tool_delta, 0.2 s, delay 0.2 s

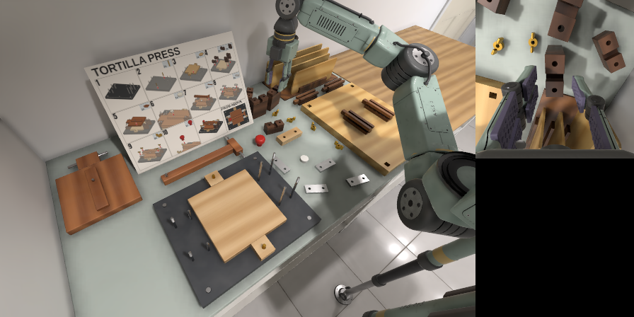R 150 458 726, 0 100 0, -79 0 62, 44. Base. Camera 1444, 2 78 63, 100 -3 0

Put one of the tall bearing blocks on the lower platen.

R499500534 B500500500
